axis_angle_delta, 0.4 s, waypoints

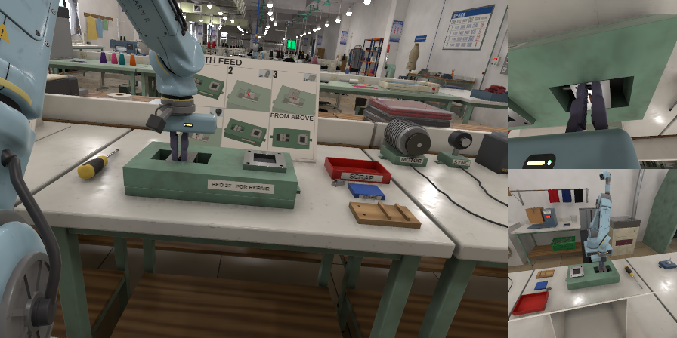R 563 -15 76, 0 0 -100, -6 100 0, 7. Base. Camera -56 -173 298, 93 -1 -36, 3 -100 8

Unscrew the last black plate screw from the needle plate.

position: -0.3 -0.3 0.1; rotation: -0.01 0.00 1.00 54.6; gripper: 0.0
base: 0.0 0.0 0.0
